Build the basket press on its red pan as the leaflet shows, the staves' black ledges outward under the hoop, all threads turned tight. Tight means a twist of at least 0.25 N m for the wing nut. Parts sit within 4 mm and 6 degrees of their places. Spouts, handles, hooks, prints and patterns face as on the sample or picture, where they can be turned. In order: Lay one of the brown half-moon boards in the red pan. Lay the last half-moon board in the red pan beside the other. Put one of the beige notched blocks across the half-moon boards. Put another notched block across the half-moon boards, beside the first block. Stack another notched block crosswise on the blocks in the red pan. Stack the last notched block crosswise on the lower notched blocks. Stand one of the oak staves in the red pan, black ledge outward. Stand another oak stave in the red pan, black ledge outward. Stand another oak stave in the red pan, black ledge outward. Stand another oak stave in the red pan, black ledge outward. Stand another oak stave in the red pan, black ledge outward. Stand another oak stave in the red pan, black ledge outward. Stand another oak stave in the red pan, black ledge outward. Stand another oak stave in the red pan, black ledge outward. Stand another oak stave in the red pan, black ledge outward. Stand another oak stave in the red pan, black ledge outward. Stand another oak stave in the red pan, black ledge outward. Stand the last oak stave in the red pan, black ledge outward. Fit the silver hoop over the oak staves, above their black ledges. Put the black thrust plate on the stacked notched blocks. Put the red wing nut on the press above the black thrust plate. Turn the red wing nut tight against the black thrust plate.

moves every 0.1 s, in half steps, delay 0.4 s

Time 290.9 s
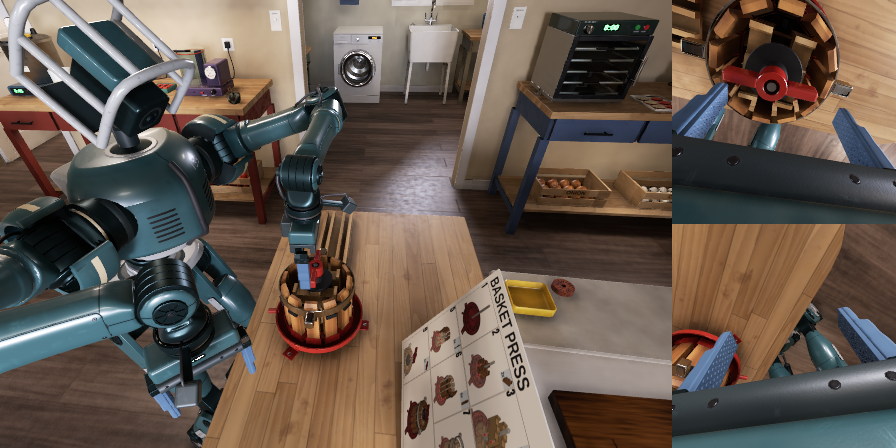C537 R449629315500600500417500445105e381570284 L482626380500600499495499400110e491569455

L540496622
L541498619e471522613
L541502619502500499500e464526605
L540504622e457530602
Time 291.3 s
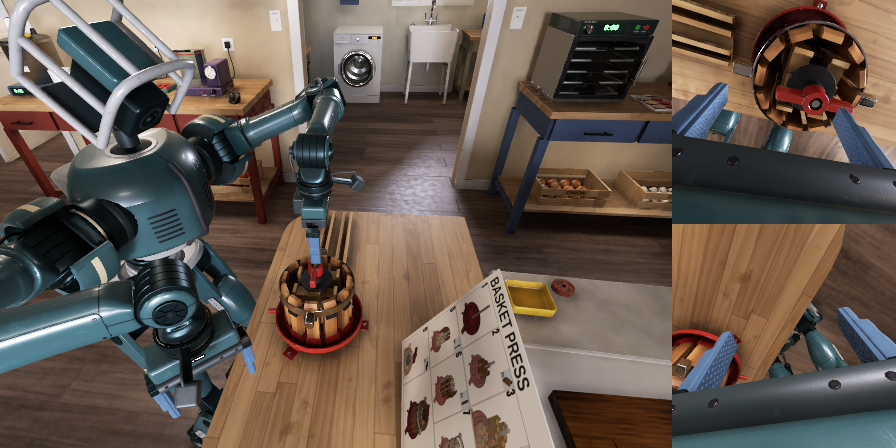C537 R449629315500600500417500445105e381570284 L487623396500600499494499400110e491568472

L539508620502500499500e453534590
L540512615e450536583
L534518600
L527522579
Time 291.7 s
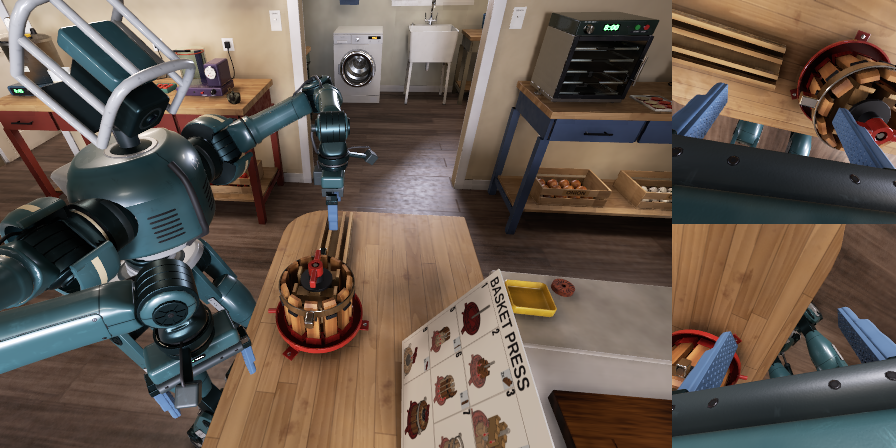C537 R449629315500600500417500445105e381570284 L496622422500600499494499400110e485574497

L518522551504500499500
L508520525
L503512508
hold
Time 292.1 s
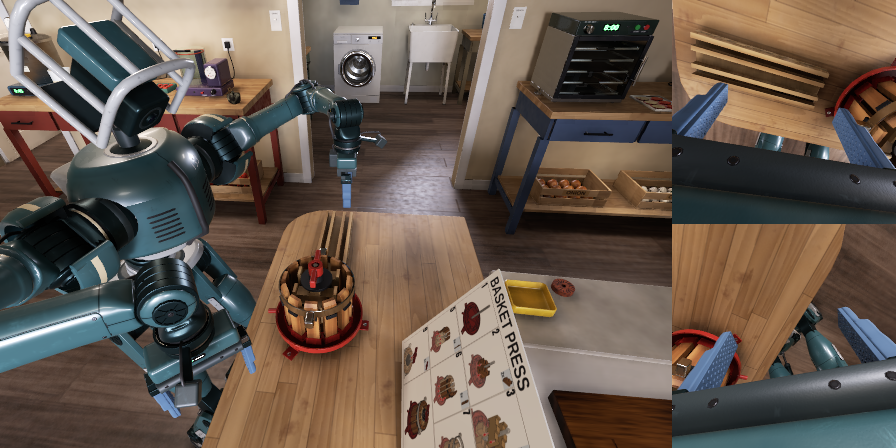C537 R449629315500600500417500445105e381570284 L504625447501600499494499400110e474581515

hold
hold
hold
hold
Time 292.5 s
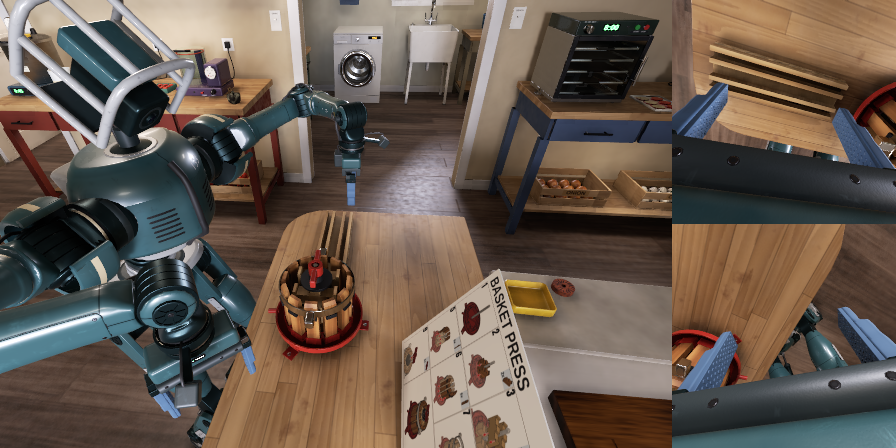C537 R449629315500600500417500445105e381570284 L507629454501600501494501400110e471585520

hold
hold
hold
hold
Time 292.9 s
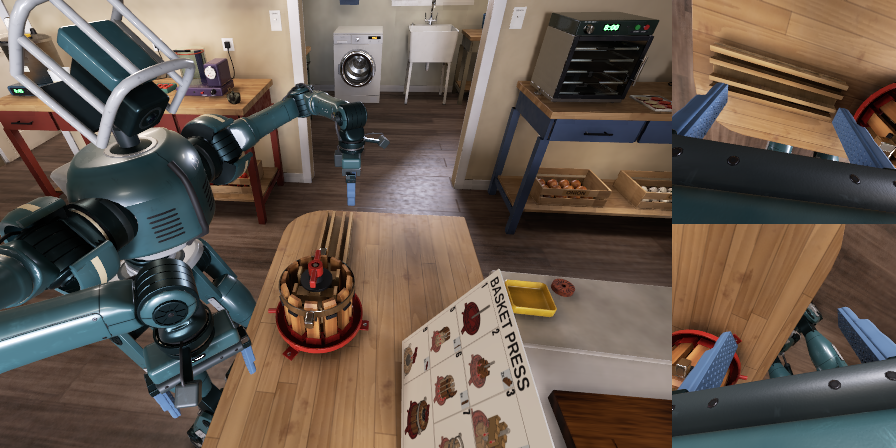C537 R449629315500600500417500445105e381570284 L507629454501600501494501400110e471585519

hold
hold
hold
hold
